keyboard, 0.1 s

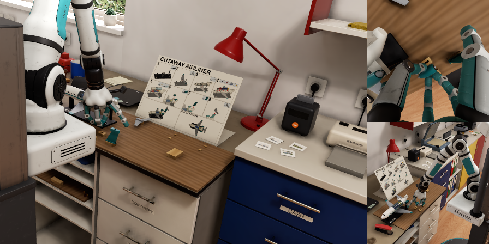R -238 585 1310, 12 97 20, -52 23 -82, 17, tips 0 -17 146, 97 -31 141, 9 14 145, -9 14 146, -100 -32 140. Base. Camera 661, 5 39 92, 99 -13 0

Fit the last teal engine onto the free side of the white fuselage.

> r1 s1 x14 index -1 1 0 ring -2 -2 0
